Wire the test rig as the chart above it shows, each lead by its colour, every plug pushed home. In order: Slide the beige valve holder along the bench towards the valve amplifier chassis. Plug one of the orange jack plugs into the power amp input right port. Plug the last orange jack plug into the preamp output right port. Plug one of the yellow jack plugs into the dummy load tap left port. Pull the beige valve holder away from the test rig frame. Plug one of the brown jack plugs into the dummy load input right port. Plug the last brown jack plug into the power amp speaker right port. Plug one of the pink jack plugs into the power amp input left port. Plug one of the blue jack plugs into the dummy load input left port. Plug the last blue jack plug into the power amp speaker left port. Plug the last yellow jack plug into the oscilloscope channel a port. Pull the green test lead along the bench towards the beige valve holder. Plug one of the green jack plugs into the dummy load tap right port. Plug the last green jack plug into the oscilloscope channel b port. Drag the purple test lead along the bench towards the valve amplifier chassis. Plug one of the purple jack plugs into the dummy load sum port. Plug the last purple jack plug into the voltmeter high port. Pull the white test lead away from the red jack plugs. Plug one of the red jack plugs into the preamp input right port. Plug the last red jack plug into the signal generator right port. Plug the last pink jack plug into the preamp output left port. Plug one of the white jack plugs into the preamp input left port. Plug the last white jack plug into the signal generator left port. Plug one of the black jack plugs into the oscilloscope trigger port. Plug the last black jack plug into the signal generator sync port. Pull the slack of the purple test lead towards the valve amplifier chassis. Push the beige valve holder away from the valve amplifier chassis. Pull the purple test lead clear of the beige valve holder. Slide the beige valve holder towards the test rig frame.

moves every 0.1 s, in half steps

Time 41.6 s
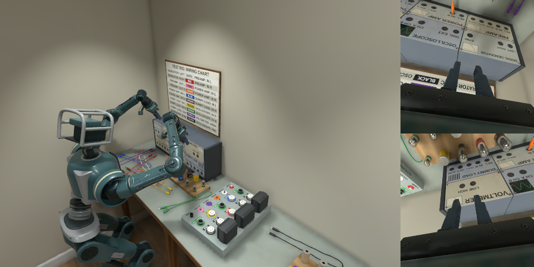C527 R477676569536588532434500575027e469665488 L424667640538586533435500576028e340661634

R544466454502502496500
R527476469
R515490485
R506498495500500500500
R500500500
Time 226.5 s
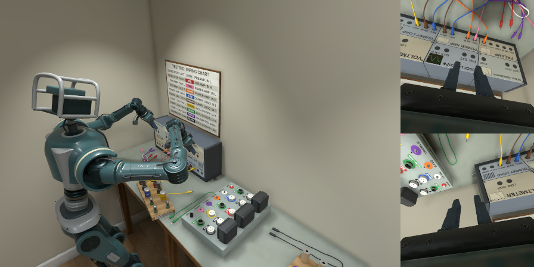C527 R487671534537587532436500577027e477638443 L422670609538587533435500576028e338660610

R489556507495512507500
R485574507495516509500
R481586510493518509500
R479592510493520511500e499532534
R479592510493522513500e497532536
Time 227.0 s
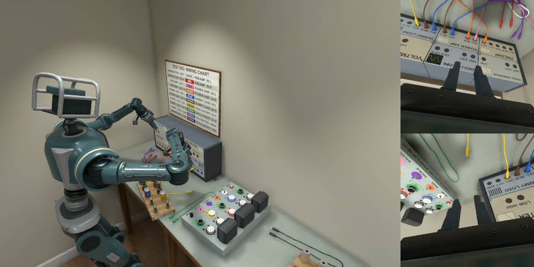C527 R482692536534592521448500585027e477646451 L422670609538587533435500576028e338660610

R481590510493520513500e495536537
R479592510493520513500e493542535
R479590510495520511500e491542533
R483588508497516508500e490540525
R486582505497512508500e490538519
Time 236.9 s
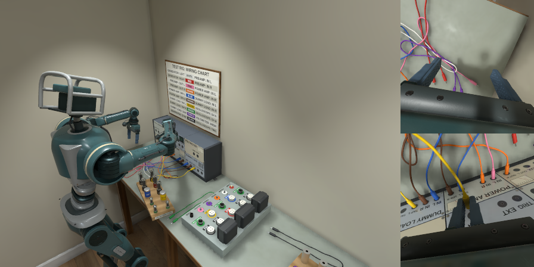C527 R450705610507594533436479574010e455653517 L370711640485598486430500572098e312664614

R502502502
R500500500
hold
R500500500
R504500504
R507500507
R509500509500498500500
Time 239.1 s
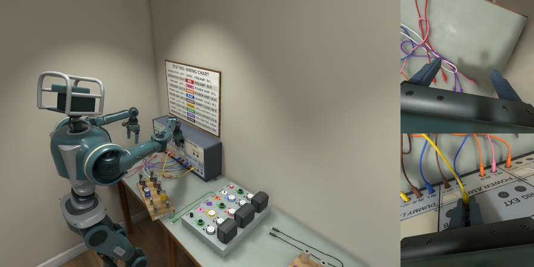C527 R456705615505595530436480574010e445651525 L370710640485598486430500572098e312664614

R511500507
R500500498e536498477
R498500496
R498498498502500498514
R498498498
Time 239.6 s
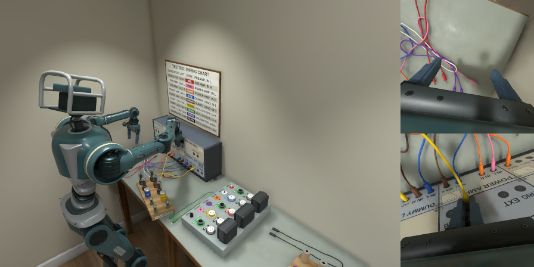C527 R456706615507594533436479574011e449651522 L370711640485598486430500572098e312664614

hold
hold
hold
R498494496
R495486492
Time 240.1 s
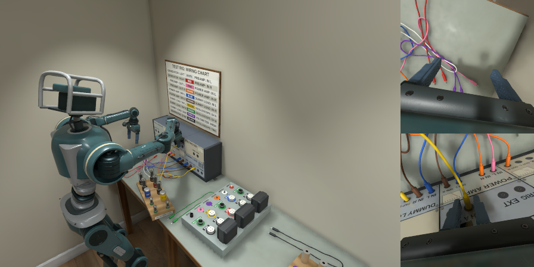C527 R455705614507594533435479574024e450651521 L370711640485598486430500572098e312664614

R493474487498500502500
R486464481496500504500
R480454476496500502500
R478446474496500502500
R474444474
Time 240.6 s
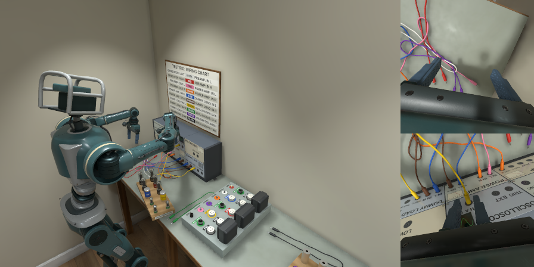C527 R451694609505595530436480574024e456646517 L370711640485598486430500572098e312664614

R472442477
R478454482
R485470487e509480493
R493488493
hold
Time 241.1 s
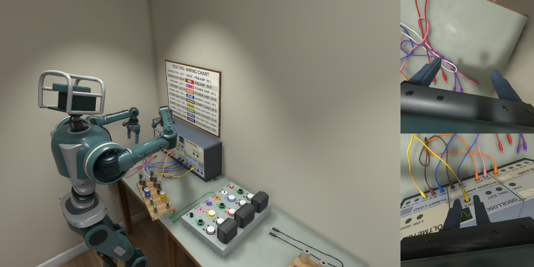C527 R446684604505595530436480574024e459641515 L370711640485598486430500572098e312664614

hold
hold
R503502490500494498500
R510504477500488496500
R518506458497480494500
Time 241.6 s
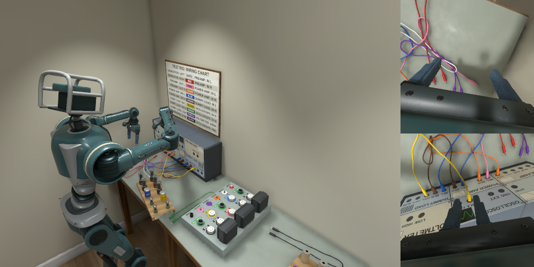C527 R447684601505595530431482570024e461642513 L370711640485598486430500572098e312664614

R523508444497474494497
R526510435499472492500
R528512431497470490500
R528512429497468490500e540500436
R528510431499468492500
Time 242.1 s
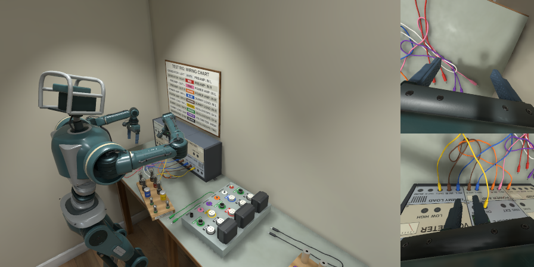C527 R455687582505595530413489547021e473643496 L370711640485598486430500572098e312664614

R530508431499468492500
R528510431499468490500
R528512431501468490497
R528512431501470492500
R532514435501470494500
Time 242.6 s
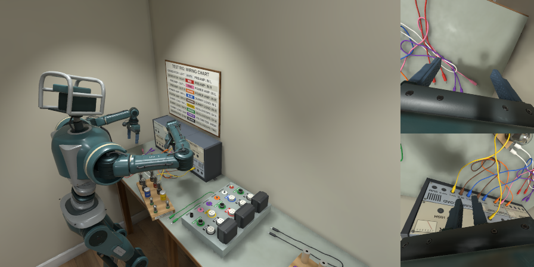C527 R463690563504594533402497519018e481646475 L370711640485598486430500572098e312664614

R539518442501468494500
R550526453502466496500e506508435
R559536462498466498500e502510454
R567542470496466498500e501510464
R570544473496464498500
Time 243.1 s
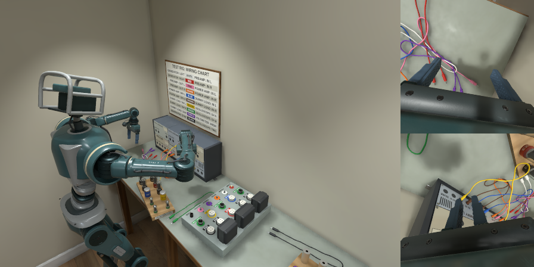C527 R479699552496595532401500487018e483649460 L370711640485598486430500572098e312664614

R572542473498464498500
R572542471498464500500
R574546471496464498500
R572546473496464498500
R570546473498464498500
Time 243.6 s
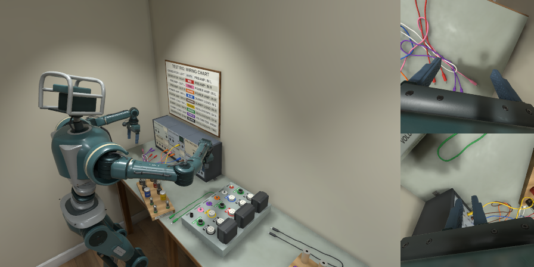C527 R499711545486596526411499454018e482654459 L370711640485598486430500572098e312664614

R570546473498466496500
R562550474498472496500
R552554479498480498500
R539560482500488498500
R527560487500494498500
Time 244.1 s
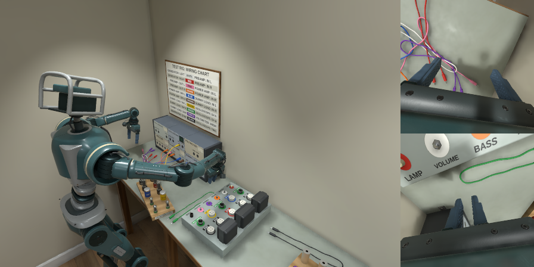C527 R513726539482596522422500437018e481660466 L370711640485598486430500572098e312664614

R517548490e494514517
R510532495
R504514500
hold
hold
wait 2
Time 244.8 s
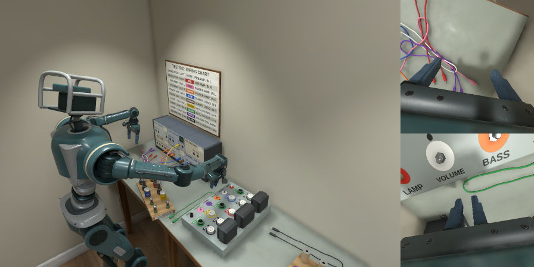C527 R515732538483596521422500437018e479662469 L370711640485598486430500572098e312664614

R502508502502508500500
R502516504504516502500
R500526504504526504500
R501532506506532503500
R501536506506532503500
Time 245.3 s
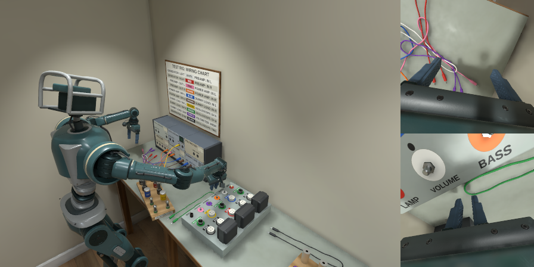C527 R515738539485595528412500452018e479665467 L370711640485598486430500572098e312664614

R503534506506526503500
R500532504504516502500
R500528502
R500520502
R500514500
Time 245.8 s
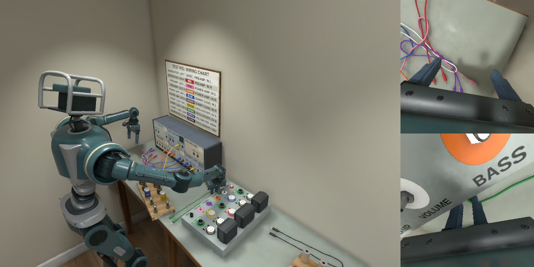C527 R516745540488594532407500464018e477670467 L370711640485598486430500572098e312664614

R500510500
hold
R500510500498500500481
hold
hold
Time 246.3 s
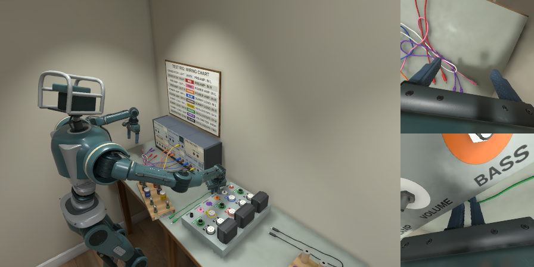C527 R516745540488594532406500465008e477670468 L370711640485598486430500572098e312664614

R496510498500500500500
hold
hold
hold
hold
R494498499498496500500
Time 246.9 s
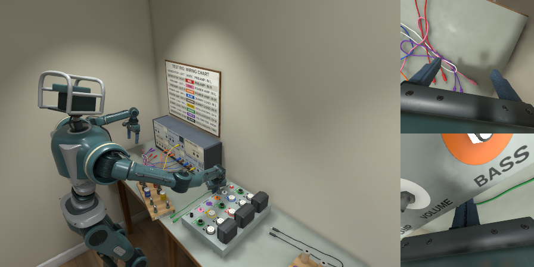C527 R516745540488594533406501465002e477670467 L370711640485598486430500572098e312664614

R492482497
R492456497500492500500e512472477
R489434493500490500500
R485424491500488502500
R483420490502488502500
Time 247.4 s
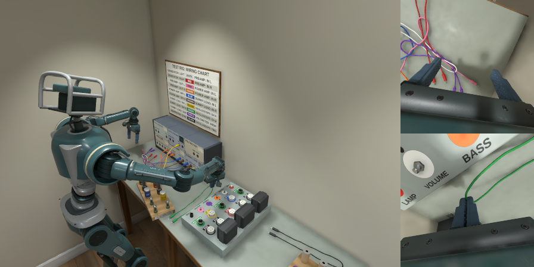C527 R513730538485594531410500457002e480663461 L370711640485598486430500572098e312664614

R481416488502486502500
R478414484502486502500
R478416484502486502500
R480416484502486502500e503464472
R481416486502488504500e504462480
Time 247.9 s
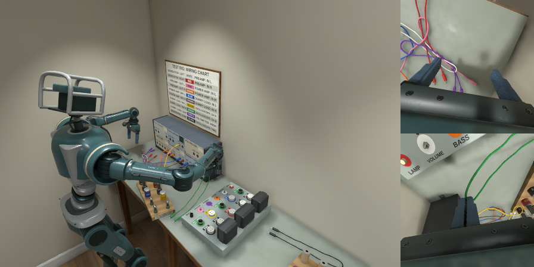C527 R507707534481593531416501445002e482654451 L370711640485598486430500572098e312664614

R481416486502490504500
R483418490502490502500
R485420493502492502500
R486420497502494502500
R488420499502494502500
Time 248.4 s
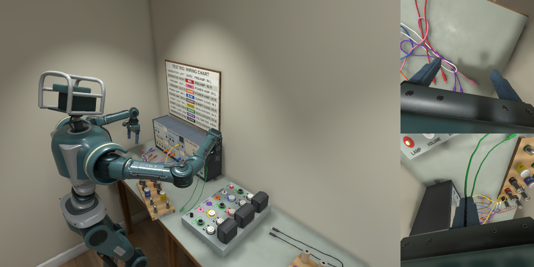C527 R503684531477592532421501439002e482646447 L370711640485598486430500572098e312664614

R488422499502494504500
R488422499502494504500
R490422499e501468510
R488426501502496502500e501466510
R489438513502492502500
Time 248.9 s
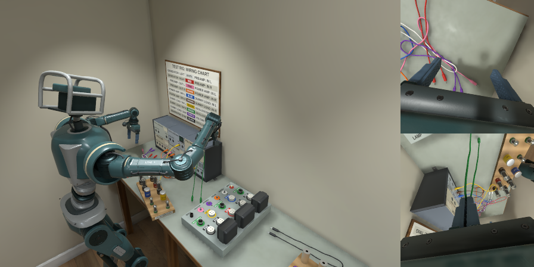C527 R499663531473591532424500435002e482639449 L370711640485598486430500572098e312664614

R488452527500492502500
R488468539500492500500
R488480547500490500500
R491490551500490500500
R490496549500492500500
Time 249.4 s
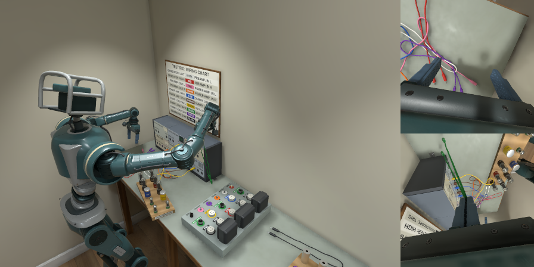C527 R496656543470591529430500429002e482634463 L370711640485598486430500572098e312664614

R490504545500494500500
R492510541
R490518527500496498500
R487524511
R485532491500498498500
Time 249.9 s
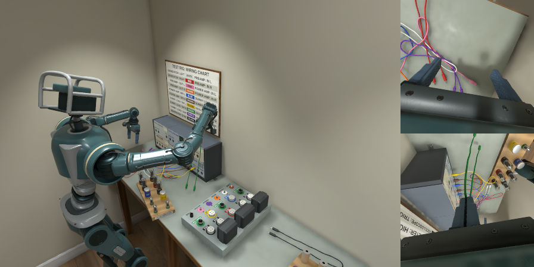C527 R493661550469591528433500426002e482635470 L370711640485598486430500572098e312664614

R484538477498498496500
R481542470e504516455
R481544466498498498500
R480546462496498498500
R478550458496498498500
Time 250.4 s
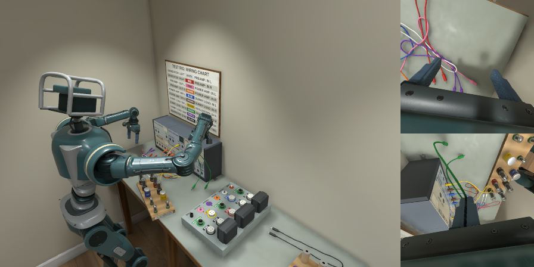C527 R488673541472593525434500425002e483641459 L370711640485598486430500572098e312665614

R478556454498500498500
R479556450
R479556448
R479558448498500498500
R479558448e487506443
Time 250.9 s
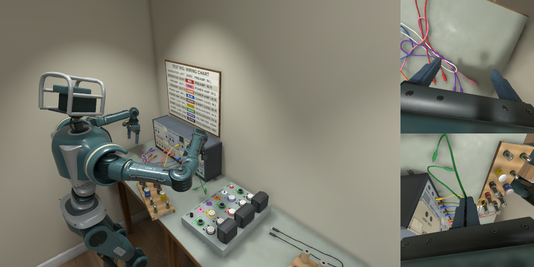C527 R482689527474593524434500425002e481647443 L370711640485598486430500572098e312665614

R479556450e485504447
R477556450
R477558448498498498500
R479556450498500498500
R479556452498502498500
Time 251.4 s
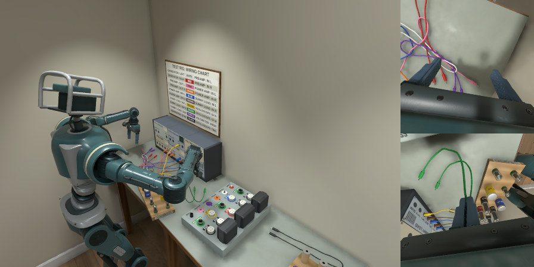C527 R476705513475594523434500425002e476649428 L370711640485598486430500572098e312664614

R480556454498502498500
R478556458498504496500
R478556460496506496500
R478554460496506496500
R478554460495506494500
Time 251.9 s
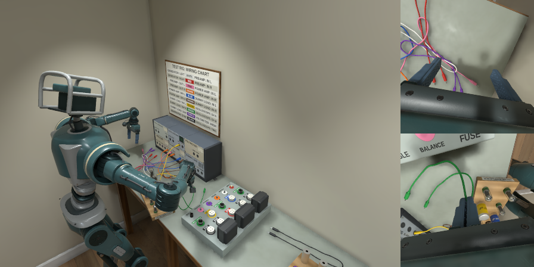C527 R470720502479595521430500428002e471650419 L370711640485598486430500572098e312664614

R478554460495506494500
R480554462496506496500
R481554464496506496500
R483552467496506496500
R486548475496506496500
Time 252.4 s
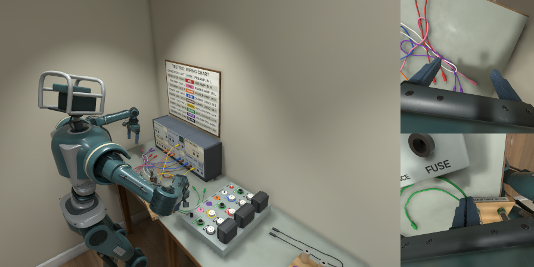C527 R465735492484597518426500432002e468650414 L370711640485598486430500572098e312664614

R490544483496504496500
R493538489496504496500
R495528492
R498518496
R498508498
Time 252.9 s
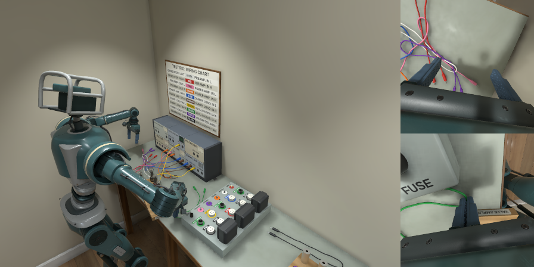C527 R464743489486598516425500434002e468653415 L370711640485598486430500572098e312664614

hold
R500500500
hold
R500500500500502500518
hold
hold
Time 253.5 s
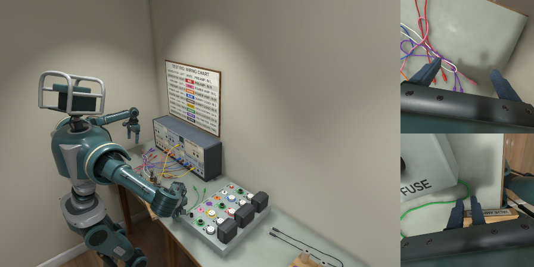C527 R463744489486598516424500435019e468653415 L370711640485598486430500572098e312664614

hold
R502498500
R502490500
R500478500
R500462500
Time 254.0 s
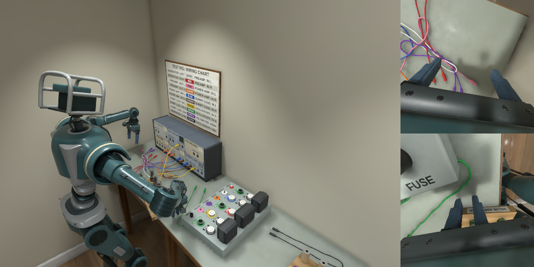C527 R464740489486598516424500435020e468652414 L370711640485598486430500572098e312664614

R500450500
R500442500
R500438500
R500440500
R498444500
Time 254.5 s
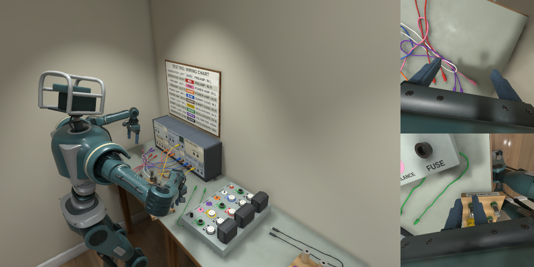C527 R464724489486598516424500435020e465647409 L370711640485598486430500572098e312664614

R500458500
R500474500
R500488500
R500496500
hold
hold
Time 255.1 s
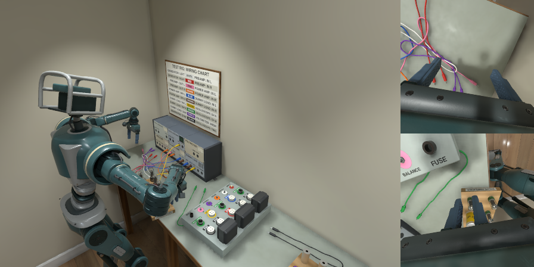C527 R464718489486598516424500435020e464645408 L370711640485598486430500572098e312664614

R505502512500504500500
R511502527502512500500
R516502545504522502500
R522502560504528504503
R527502570504532504500e533520549
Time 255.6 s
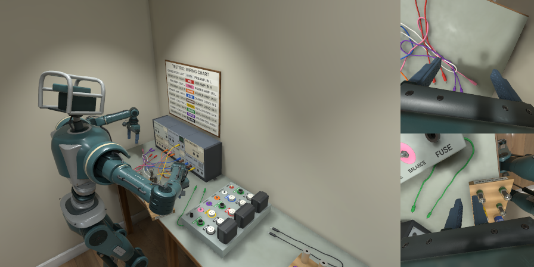C527 R467719498487597520415500447023e469649414 L370711640485598486430500572098e312664614

R531502573506534503500e531516551
R531502573506536501500
R529502574506536501500
R529502576508536501500
R531502573508536501503
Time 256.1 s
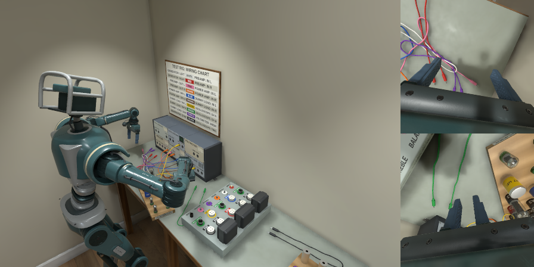C527 R475719519493595529402500478023e476654429 L370711640485598486430500572098e312664614

R531502573508536499500
R531502573508534499500
R531502573508534499500
R531504571506536499500
R526512562506532499500e507512556
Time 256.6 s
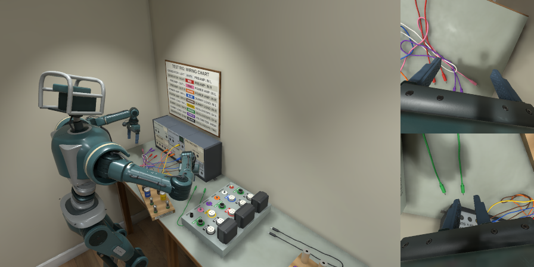C527 R483720539504593536401500512026e480660445 L370711640485598486430500572098e312664614

R523522550506524497500
R515540531504516498500
R505552516502508500500
R503546506
R500532500
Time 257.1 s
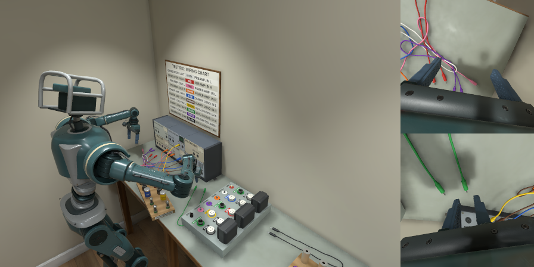C527 R487730548510592538403500525026e479665453 L370711640485598486430500572098e312664614

R500516498
hold
R500500500
hold
R500502500
R502512504
R503526508
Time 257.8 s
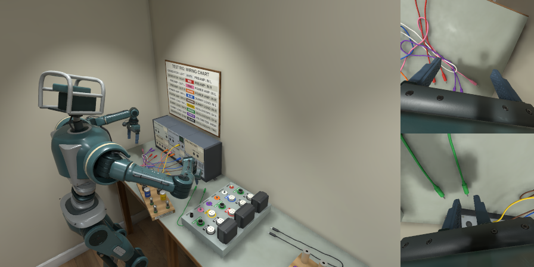C527 R487734548510592538403500525026e479666454 L370711640485598486430500572098e312664614

R505538512
R507544511
R505540508
R500532502500502500500
R500522500
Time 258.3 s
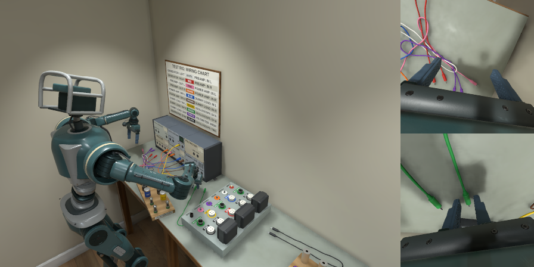C527 R488744550510592538403500526026e477671458 L370711640485598486430500572098e312664614

R500516500
R500508500
R500508500
R500508500500500500474
hold
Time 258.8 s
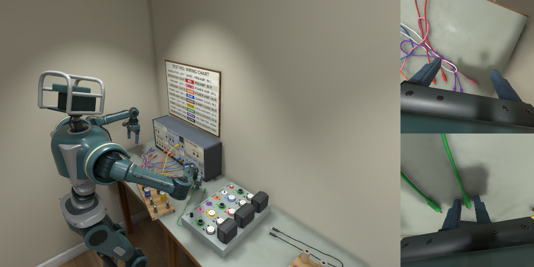C527 R488745550510592538403500526024e477672458 L370711640485598486430500572098e312664614

hold
hold
hold
hold
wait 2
R500494502500502500500
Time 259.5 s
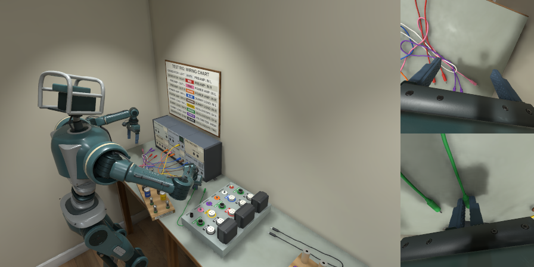C527 R488745550510592538403500526010e477672458 L370711640485598486430500572098e312664614

R496478504500506500500e506486503
R493456513500514500500
R488444517500520500500
R484446526500526500500
R481456532500530500500
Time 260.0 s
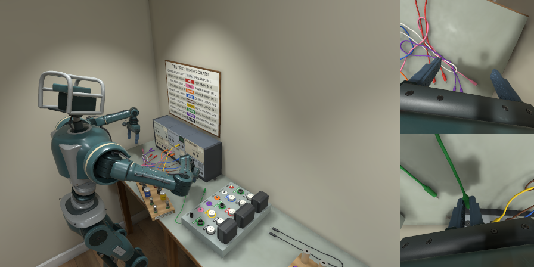C527 R485733555517592536410500543010e478668460 L370711640485598486430500572098e312664614

R479462534500532498500
R479468534502534498500
R479468534502534500500
R479470534500532500500
R485480532500530500500
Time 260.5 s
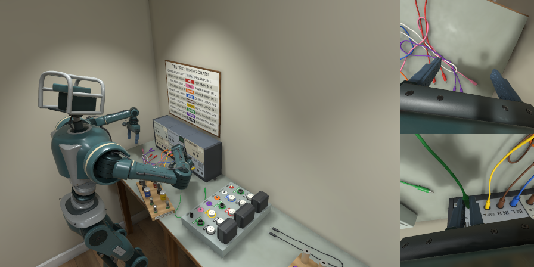C527 R479724564528592529427500569010e477669473 L370711640485598486430500572098e312664614

R491492529502524500500
R502508524502514500500
R512524521500508500500e492504525
R518536518
R520536516
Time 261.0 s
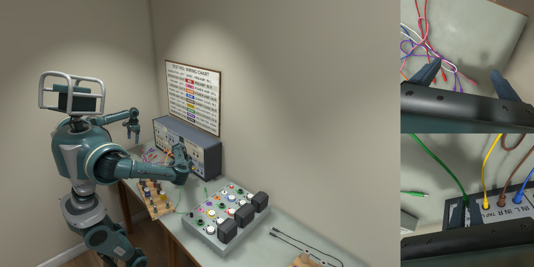C527 R481730570531592526435500576010e474670481 L370711640485598486430500572098e312664614

R513528511
R509518507
hold
hold
R500500500
hold
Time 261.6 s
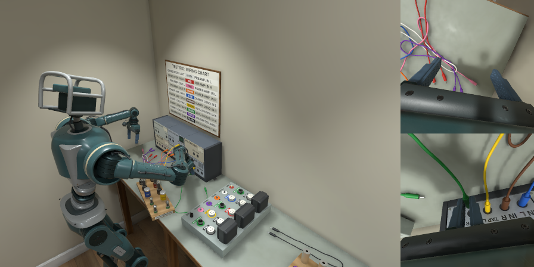C527 R483733572531591526435500576010e473672483 L370711640485598486430500572098e312664614

hold
R504500504
R509500507
R513500511
R515500515502498498500
R515500515
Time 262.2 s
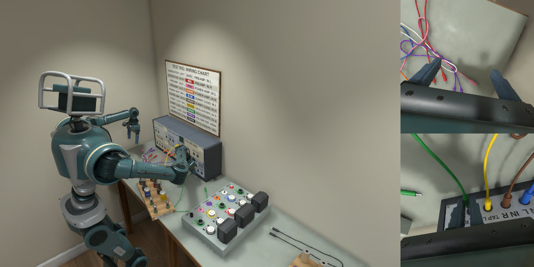C527 R486733574531591527434500576010e472672485 L370711640485598486430500572098e312664614

R515500515500500500500
R517498514
R520498516
R520500516
R520498516
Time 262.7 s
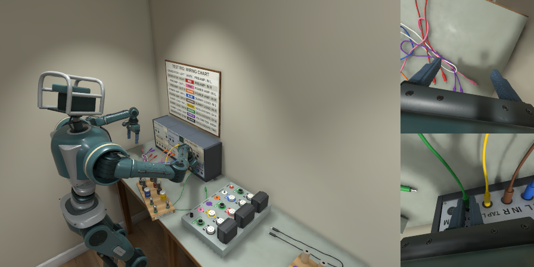C527 R488733576530592525435500576010e470672488 L370711640485598486430500572098e312664614

R519498514
hold
hold
hold
R515498513
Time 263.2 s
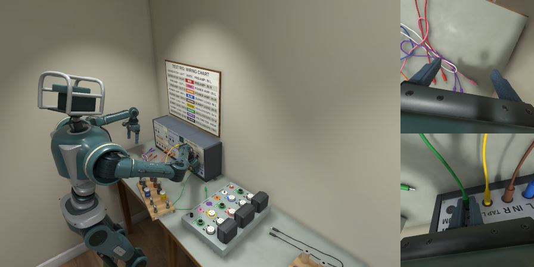C527 R489733577530592526434500575010e470672489 L370711640485598486430500572098e312664614

R517500514
R520500516
R522500518
hold
R522500516
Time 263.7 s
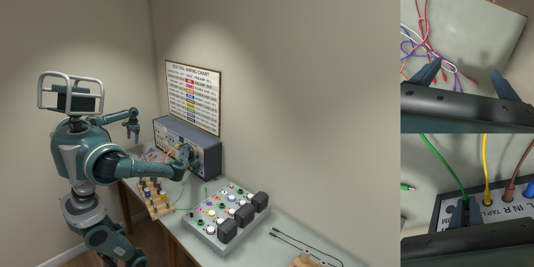C527 R490733578529592525434500575010e470671490 L370711640485598486430500572098e312664614

hold
hold
R522500516
R524500518
hold
hold
R524500518
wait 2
